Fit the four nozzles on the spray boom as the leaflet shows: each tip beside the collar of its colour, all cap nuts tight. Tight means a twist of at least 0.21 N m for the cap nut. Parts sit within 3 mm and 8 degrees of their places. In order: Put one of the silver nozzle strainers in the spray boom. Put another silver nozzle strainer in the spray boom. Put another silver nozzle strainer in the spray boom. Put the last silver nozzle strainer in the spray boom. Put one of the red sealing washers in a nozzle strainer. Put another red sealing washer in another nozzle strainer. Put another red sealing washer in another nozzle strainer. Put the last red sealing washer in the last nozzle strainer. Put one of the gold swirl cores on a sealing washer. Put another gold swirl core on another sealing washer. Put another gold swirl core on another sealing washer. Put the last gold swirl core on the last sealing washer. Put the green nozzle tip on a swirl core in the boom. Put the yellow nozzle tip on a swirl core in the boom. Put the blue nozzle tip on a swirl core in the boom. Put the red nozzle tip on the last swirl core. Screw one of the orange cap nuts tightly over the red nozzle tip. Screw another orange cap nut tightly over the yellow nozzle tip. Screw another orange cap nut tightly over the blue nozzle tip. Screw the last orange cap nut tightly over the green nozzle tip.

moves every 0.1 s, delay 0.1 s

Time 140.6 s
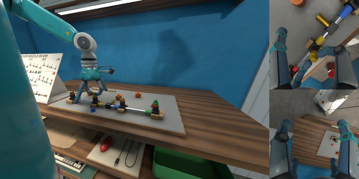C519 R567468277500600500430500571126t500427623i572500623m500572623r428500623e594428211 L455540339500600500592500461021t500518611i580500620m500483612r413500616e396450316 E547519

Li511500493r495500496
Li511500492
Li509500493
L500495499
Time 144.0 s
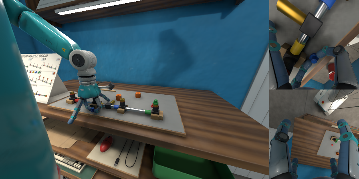C519 R567468277500600500430500571126t500427623i572500623m500572623r428500623e594428211 L456555328500600500590499456017t500516611i596500608m500485612r408500612e398456322 E547519

Lt500500499i499500501m500503498r496500497
Lt500498497i497500503m500505496r499500499
Li495500504r502500502
L500498499t500496498i495500504m500506497r505500504
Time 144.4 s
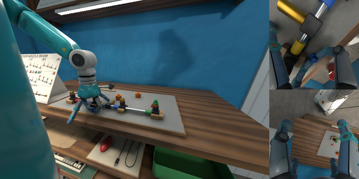C519 R567468277500600500430500571126t500427623i572500623m500572623r428500623e594428211 L456554328500600500590500456015t500516611i595500610m500487611r406500611e398456322 E547519

L500492499i495500504r505500504
L500484500i495500504r505500504
L502475500i494500504
L506470499
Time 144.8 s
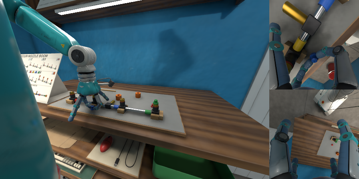C519 R567468277500600500430500571126t500427623i572500623m500572623r428500623e594428211 L456550328500600500590500456015t500515611i589500614m500487611r412500615e398455320 E547519

L516470499i494500504
L526473500i494500503
L535479500
L539486500
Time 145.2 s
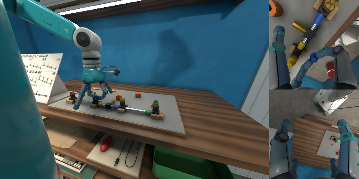C519 R567468277500600500430500571126t500427623i572500623m500572623r428500623e594428211 L465538328500600500590500456015t500515611i582500619m500487611r413500616e398453320 E547519

L540491499i498500501
L540494499e533521526
L536496499
L528497499
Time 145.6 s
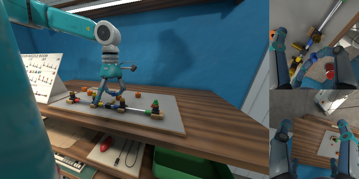C519 R567468277500600500430500571126t500427623i572500623m500572623r428500623e594428211 L482535328500600500590500456015t500515611i579500620m500487611r413500616e410462331 E547519

L516498499
hold
hold
hold
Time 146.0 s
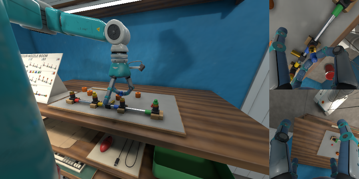C519 R567468277500600500430500571126t500427623i572500623m500572623r428500623e594428211 L488534328500600500590500456015t500515611i579500620m500487611r413500616e417466336 E547519

hold
hold
L498499500
hold
L499499499
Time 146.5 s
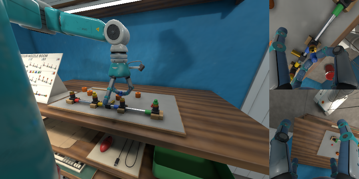C519 R567468277500600500430500571126t500427623i572500623m500572623r428500623e594428211 L487534329500600500590500456015t500515611i579500620m500487611r413500616e416465336 E547519

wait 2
L500499500
L500501501
L501503503
L501504503
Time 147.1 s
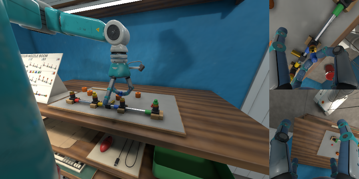C519 R567468277500600500430500571126t500427623i572500623m500572623r428500623e594428211 L488535329500600500590500456015t500515611i579500620m500487611r413500616e416466336 E547519

L500504502
L500503501
L500503500
L500504499
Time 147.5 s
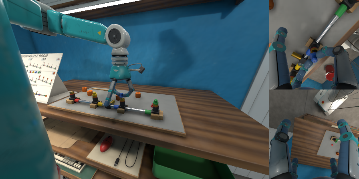C519 R567468277500600500430500571126t500427623i572500623m500572623r428500623e594428211 L488537330500600500590500456015t500515611i579500620m500487611r413500616e417467336 E547519

L499503499
L499502499
L499501500
L500501500
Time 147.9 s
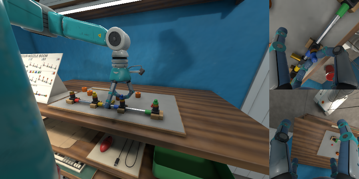C519 R567468277500600500430500571126t500427623i572500623m500572623r428500623e594428211 L488539330500600500590500456015t500515611i579500620m500487611r413500616e417468336 E547519

L500502500
hold
L499499499
hold
